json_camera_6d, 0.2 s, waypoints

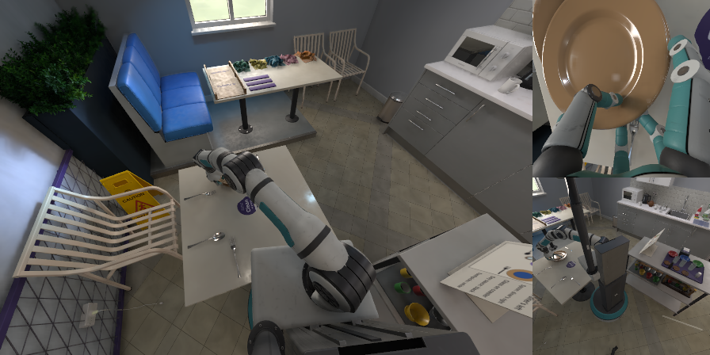R -268 13 1068, 13 41 90, -56 78 -27, 5, tips 0 -10 141, 95 -30 142, 7 9 142, -6 9 142, -94 -31 143. Base. Head -5 54. Camera 947, 0 -59 -81
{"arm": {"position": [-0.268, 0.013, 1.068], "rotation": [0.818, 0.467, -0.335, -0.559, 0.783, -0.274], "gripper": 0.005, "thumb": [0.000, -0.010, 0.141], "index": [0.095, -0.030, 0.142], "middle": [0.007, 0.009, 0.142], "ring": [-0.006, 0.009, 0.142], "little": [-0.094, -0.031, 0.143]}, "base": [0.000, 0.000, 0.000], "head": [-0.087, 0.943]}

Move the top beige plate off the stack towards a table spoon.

{"arm": {"position": [-0.267, 0.011, 1.066], "rotation": [0.818, 0.467, -0.335, -0.549, 0.807, -0.217], "gripper": 0.000, "thumb": [0.000, 0.001, 0.133], "index": [0.091, -0.030, 0.143], "middle": [-0.001, -0.002, 0.134], "ring": [0.002, -0.003, 0.133], "little": [-0.090, -0.029, 0.144]}, "base": [0.000, 0.000, 0.000], "head": [-0.088, 0.942]}
